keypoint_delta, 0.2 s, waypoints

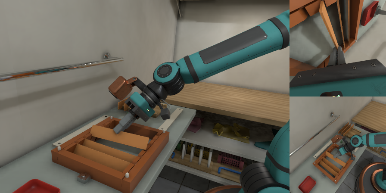R -64 282 537, -67 70 -27, -34 -61 -71, 3. Camera 345, 2 30 95, 100 -6 0

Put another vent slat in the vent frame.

R501514488492494503495499509
